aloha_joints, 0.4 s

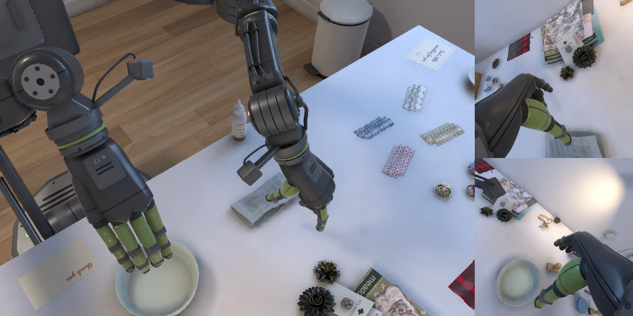R joints 91 10 -75 84 -126 92 -112, 561 28 979, 0 0 -100, 100 0 0, 96, tips 15 -12 123, 21 106 124, 4 106 125, -13 107 122, -28 104 102. L joints 83 40 -87 72 63 -72 59, 621 284 827, -17 -7 -98, -91 -38 19, 61, tips 15 5 124, 15 -99 125, 6 -44 75, -10 -40 67, -21 -39 60. Torso joints 334. Camera 873 -40 1484, -49 38 -78, 61 79 -1
[1.442, 0.704, -1.522, 1.265, 1.095, -1.251, 1.033, 0.64, 0.015, 0.005, 0.124, 0.015, -0.099, 0.125, 0.006, -0.044, 0.075, -0.010, -0.040, 0.067, -0.021, -0.039, 0.060, 1.584, 0.173, -1.315, 1.461, -2.205, 1.613, -1.949, 1.00, 0.015, -0.012, 0.123, 0.021, 0.106, 0.124, 0.004, 0.106, 0.125, -0.013, 0.107, 0.122, -0.028, 0.104, 0.102, 0.334]

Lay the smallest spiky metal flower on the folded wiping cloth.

[1.405, 0.567, -1.538, 1.095, 0.906, -1.207, 1.319, 0.51, 0.015, -0.002, 0.125, 0.015, -0.089, 0.125, 0.006, -0.044, 0.074, -0.010, -0.040, 0.066, -0.021, -0.039, 0.060, 1.581, 0.173, -1.317, 1.463, -2.207, 1.611, -1.947, 1.00, 0.015, -0.012, 0.123, 0.021, 0.106, 0.124, 0.004, 0.106, 0.125, -0.013, 0.107, 0.122, -0.028, 0.104, 0.102, 0.336]
